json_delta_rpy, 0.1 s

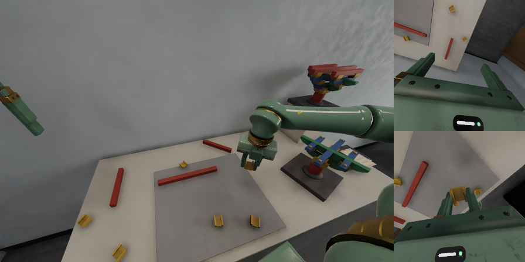R 346 -329 206, 0 0 -100, -69 -72 0, 31. L 470 249 440, 0 0 -100, 0 100 0, 110. Base. Head -23 38. Camera 140 -34 603, 73 -31 -62, -39 -92 0

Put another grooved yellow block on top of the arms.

{"right": {"position": {"x": -1.6, "y": -21.8, "z": 5.7}, "rotation": {"roll": 0.0, "pitch": 0.0, "yaw": -2.6}, "grip": 0.19}}
